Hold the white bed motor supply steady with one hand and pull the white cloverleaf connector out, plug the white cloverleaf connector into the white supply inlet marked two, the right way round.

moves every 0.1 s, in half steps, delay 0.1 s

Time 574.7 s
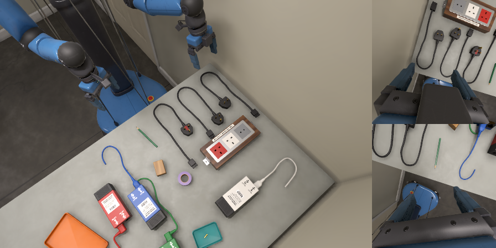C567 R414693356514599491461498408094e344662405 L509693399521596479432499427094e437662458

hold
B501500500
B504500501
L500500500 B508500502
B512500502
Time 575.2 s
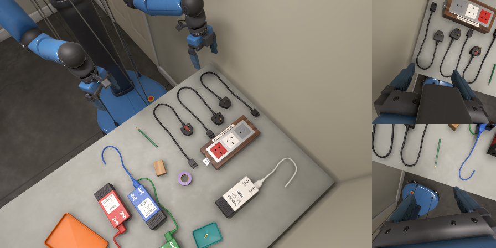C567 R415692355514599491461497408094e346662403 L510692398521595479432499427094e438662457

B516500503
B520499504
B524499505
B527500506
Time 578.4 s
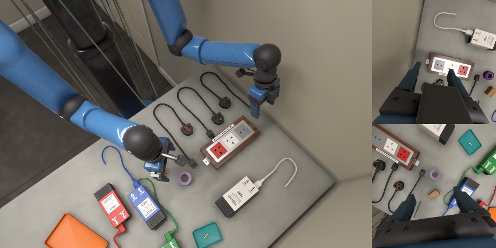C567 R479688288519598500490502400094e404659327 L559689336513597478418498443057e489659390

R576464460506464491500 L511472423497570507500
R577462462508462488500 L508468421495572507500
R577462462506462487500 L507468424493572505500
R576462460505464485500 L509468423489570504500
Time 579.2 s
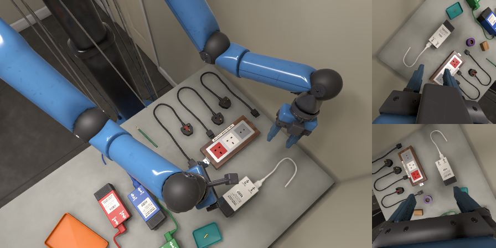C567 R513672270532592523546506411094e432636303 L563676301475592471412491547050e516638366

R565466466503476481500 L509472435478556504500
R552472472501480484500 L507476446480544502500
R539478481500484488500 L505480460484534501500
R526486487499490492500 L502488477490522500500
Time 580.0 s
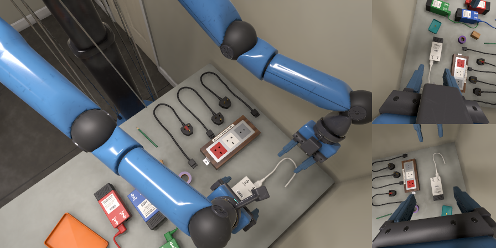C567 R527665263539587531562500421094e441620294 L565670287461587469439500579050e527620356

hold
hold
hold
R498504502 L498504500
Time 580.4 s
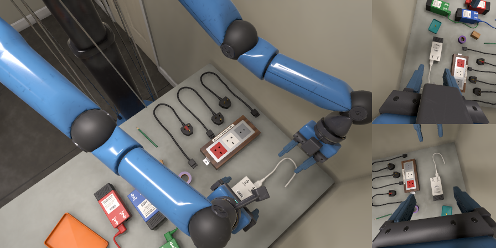C567 R528665262539587531561500421094e441620294 L565670287461587469438500579050e527620356

R498514502e500516500 L498514500e500516500
R500524500e500526500 L498524502e500530500
R500532500e500536500 L500532500e500538500
R500540500e500540500 L502540500e500540500
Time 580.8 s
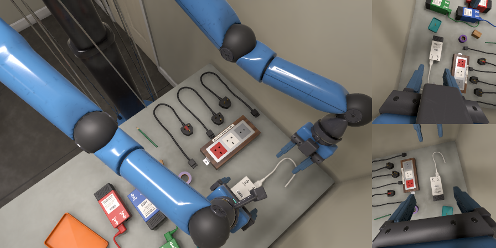C567 R527670263539587531561500421094e441625294 L565675287461587469438500579050e527625356

R500550500e500542500 L500550500e500540500
R500550500e500540500 L500550500e500540500
R500542500e500540500 L498542500e500540500
R498538500e500540500 L500538500e500540500
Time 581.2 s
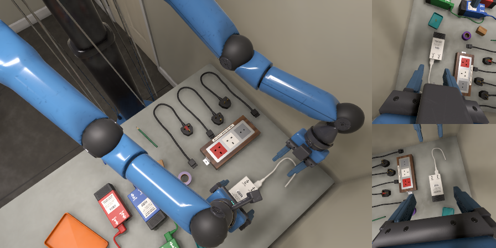C567 R528681263539587531561500421094e441634294 L565686287461587469438500579050e527634356

R498538500e500540500 L500538500e500540500
R500540500e500540500 L500540500e500542500
R500542500e500542500 L500542500e500542500
R500542500e500542500 L500542500e500542500
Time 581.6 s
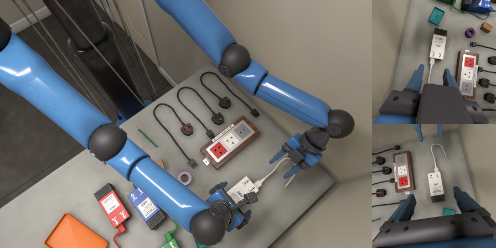C567 R528689263539587531561500421094e441641294 L565694286461587469438500579050e527641356

R500538502e500542500 L500538500e500542500
R500538502e500542500 L498538502e500544500
R498540500e500542500 L498540502e500542500
R498542500e500540500 L500540500e500540500
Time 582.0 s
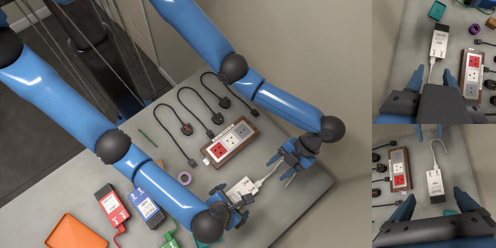C567 R528699263539587531561500421094e441653294 L565705287461587469438500579050e527653356

R500540500e500540500 L500540500e500540500
R500538500e500540500 L500540500e500542500
R500540500e500540500 L500540500e500542500
R500540500e500542500 L500540500e500542500
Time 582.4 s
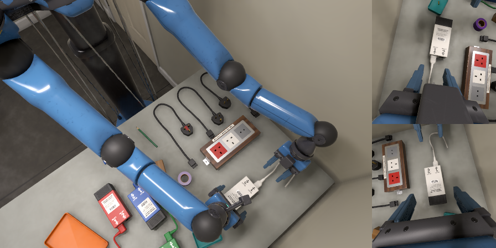C567 R528709263539587531561500421094e441662294 L565714287461587469438500579050e527662356

R500540500e500542500 L498540500e500544500
R500540500e500542500 L498540500e500542500
R498540500e500542500 L500540500e500542500
R498534502e500542500 L500532502e500542500
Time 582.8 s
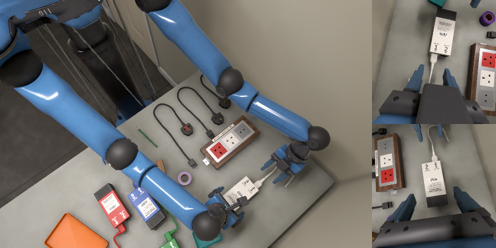C567 R528718263539587531561500421094e441672294 L565723286461587469438500579050e527672356

R500522502e500534500 L500522502e500536500
R500512500e500518500 L500512500e500520500
L498504500
L498500500
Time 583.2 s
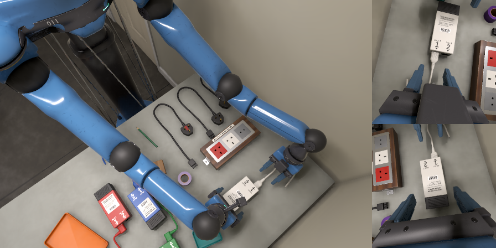C567 R528721262539587531561500421094e442676294 L565726287461587469438500579050e527677356

hold
hold
R500516498 L495512493
R500532498 L487524486
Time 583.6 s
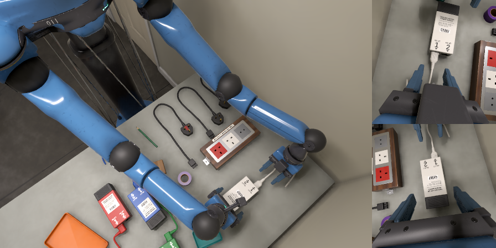C567 R528723262539587531561500421094e441676293 L565727286461587469438500579050e526676355

R498542498 L483530485
R498546498 L481534485
R500544500 L481534485
R500538500 L484528489
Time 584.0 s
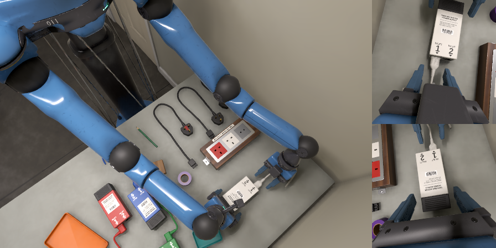C567 R527732262539587531561500421094e442676293 L561735282460587469438500579050e525677354

R500528500 L488518492
R500516500 L493512495
R500506500
L500500500
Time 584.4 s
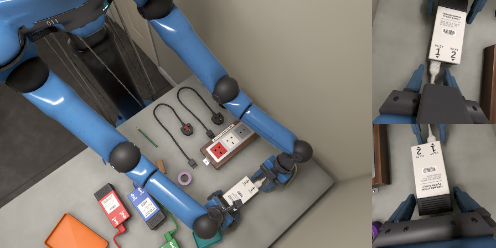C567 R528737262539587531561500421094e442675293 L559738281461587469438500579050e524677353

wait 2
R498502500500500500494 L495502497500502500492
R498504500500500500460 L491506495500502500460
R500502498500500500460 L493504497500500500460
R500500498500500500460 L498500500500500500460
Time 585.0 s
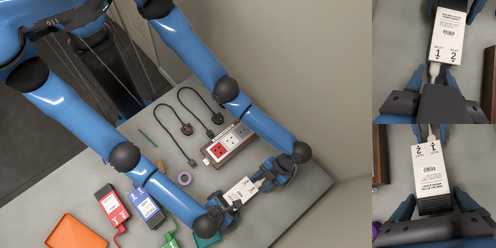C567 R527737262539587531561500421086e442675293 L558739281460587470439500579043e523677353

R500498500500500500460 L500498500500500500464
R500500500500500500490
R500500500500502500490
R500500500500502500490
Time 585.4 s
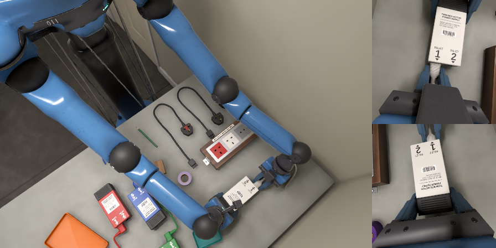C567 R527737262539587531562500421074e442675293 L558739280460587470439500579024e523677352

hold
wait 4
L505500503
L510500508
L514500512
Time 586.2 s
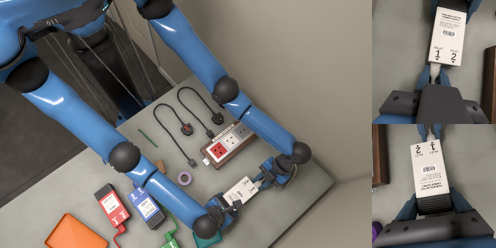C567 R528737262539587531561500421074e442675293 L558739281460586470439500579024e524676353

L519498515
L521498517
L524498518
L524498518
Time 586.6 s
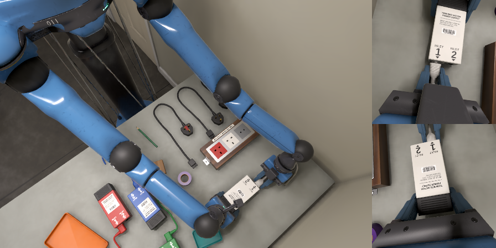C567 R528737263539587531562500421074e443674293 L561739283460586469439500579024e525676353

L511500514
L499500516
L490500522
L482500524
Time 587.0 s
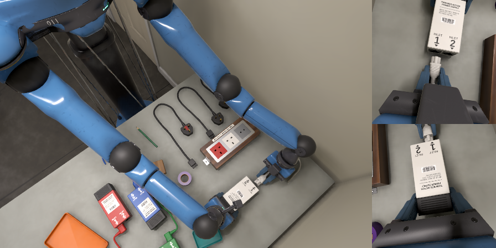C567 R528737262539587531561500421074e442675293 L562739287461587469439500579024e525680357

L478500522
L478500514
L481500507
L486498500
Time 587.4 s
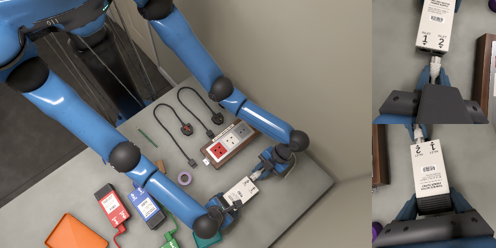C567 R527737262539587530561500421074e442675293 L558739291461587469439500579024e520688360

L493498497
L496500499
L498500498
hold
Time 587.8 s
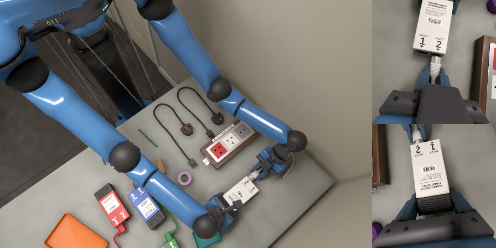C567 R527737262539587530561500421074e442675293 L557739290460587470439500579024e519688360

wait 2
L498500498
L497500496
L495500495
L493498493
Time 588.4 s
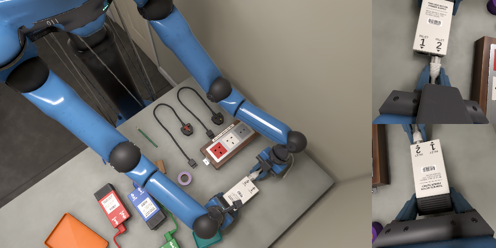C567 R527737262539587530561500421074e442675293 L556739290460587470439500579024e519688360

L491500494
L491500494
hold
hold
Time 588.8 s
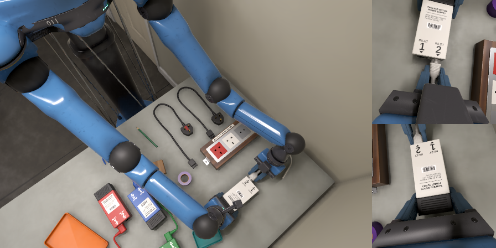C567 R527737262539587530561500421074e442675293 L555739288460587470439500579024e518688360

hold
R500498502 L493500495
R503500504 L488500492
R505498505 L486500490
R507500507 L486500488
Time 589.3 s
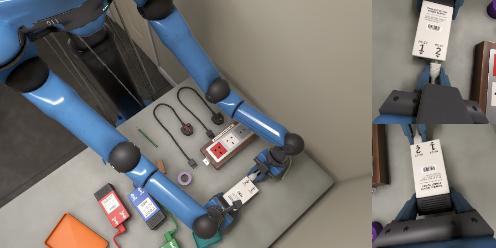C567 R527737262539587530561500421074e442675293 L554739288461587470439500579024e518689359

R510498508 L483500487
R512498510 L483500487
R512498512 L483500487
hold
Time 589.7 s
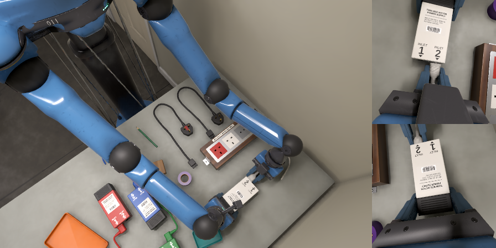C567 R527737261539587530561500421074e442674293 L553739287461587470439500579024e517689359

R508498511 L491500494
R503498508 L495500497
R501500504 L500500500
R498500500 L503500504
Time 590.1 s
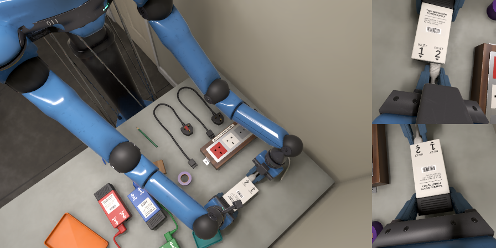C567 R527737262539587530561500421074e442675293 L553739287460587470439500580024e517689359

L505500505
hold
hold
hold
R498500498500500500520 L502500502500498500526
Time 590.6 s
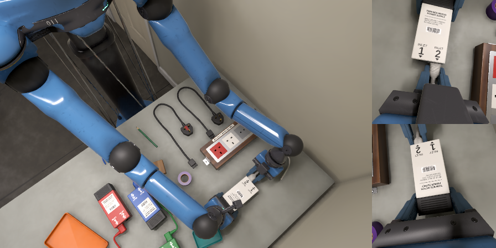C567 R527737262539587530561500421074e442675293 L553739287460586470439500579024e518689359

hold
hold
R498498500
R498496500 L502496502
R495490497 L505490503
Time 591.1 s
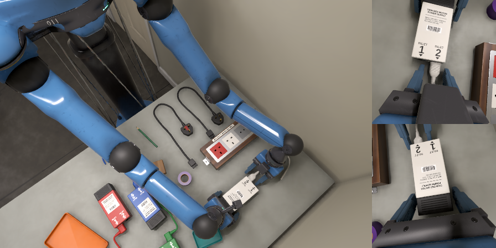C567 R527737262539587530561500421094e442675293 L553739287460586469439500579050e518689359

R488472490 L512480508
R481454485 L519470515500502498500
R472440479 L529456523493500493500
R467428475 L535444526486500490500
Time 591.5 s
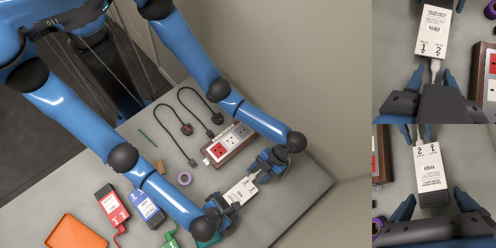C567 R524730259539587530561500421094e438679292 L557733290461587469439502579050e519689361

R467428475 L535442524484500489500
R470438479 L532446521483500487500
R479456485 L523462514488500490500
R488472490 L514476508493500493500
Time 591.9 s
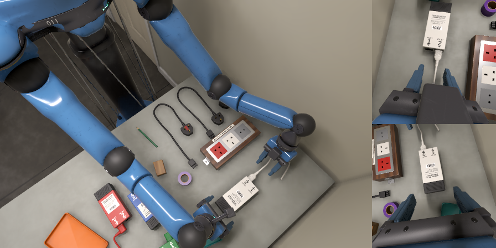C567 R517715254540587530561500421094e436679289 L564721295470586458440517578050e520691366

R495486495 L507488503
L502496502
hold
hold
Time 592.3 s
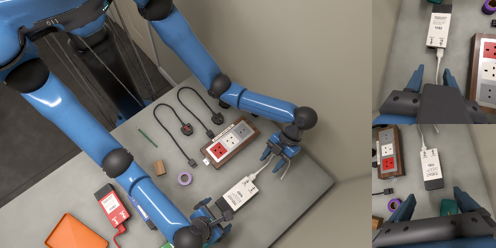C567 R516713253539587530561500421094e436678289 L566719295471585456440520578050e520691366

hold
hold
hold
hold
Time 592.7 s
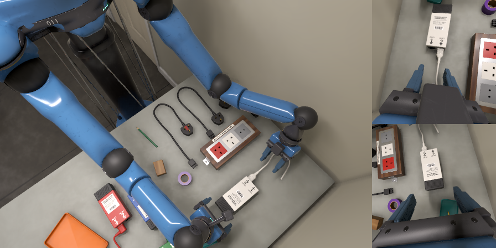C567 R516713253539587530561500421094e436678289 L566719295471585456440520578050e520691366

hold
hold
hold
hold
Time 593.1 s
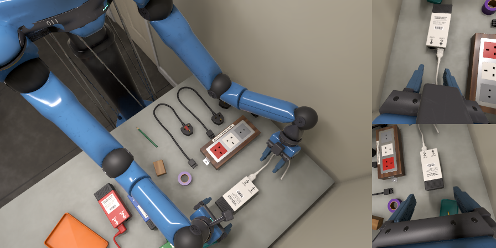C567 R516713253539587530561500421094e436678289 L566719295471585456440520578050e520691366

done
